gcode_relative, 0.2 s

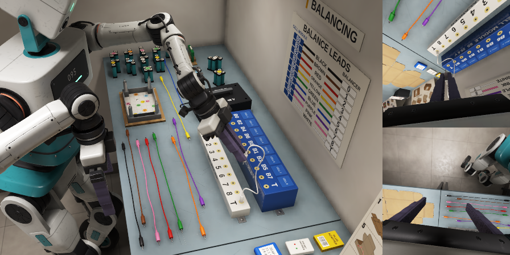R 379 -300 273, 8 3 -100, -42 91 0, 128. L 668 -26 200, 61 -5 -79, 10 99 2, 10. Base. Camera 730 -879 982, -19 75 -63, 97 25 0

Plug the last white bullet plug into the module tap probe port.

T2 G91 G1 X27.8 Y-2.9 Z-14.2 A-0.4 B-3.5 C-0.2 S0.8
